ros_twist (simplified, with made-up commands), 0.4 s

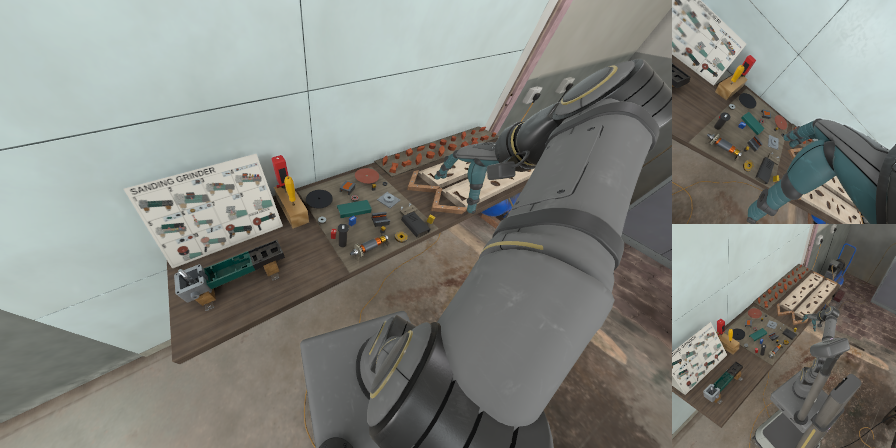R 262 -166 396, 1 0 -100, 100 0 1, 81, tips 13 -10 103, 18 89 104, 3 90 105. Base. Camera 8 139 676, 63 -17 -76, -27 -96 0

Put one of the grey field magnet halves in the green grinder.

twist: {linear: {x: 0.010, y: -0.004, z: -0.001}, angular: {x: 0.00, y: 0.01, z: 0.00}}
gripper: {position: 0.081}
thumb: {thumb_x: 0.000, thumb_y: 0.000, thumb_z: 0.000}
index: {index_x: 0.000, index_y: 0.000, index_z: 0.000}
middle: {middle_x: 0.000, middle_y: 0.000, middle_z: 0.000}
cmd_vel: {linear: {x: 0.208, y: -0.019}, angular: {z: 0.344}}
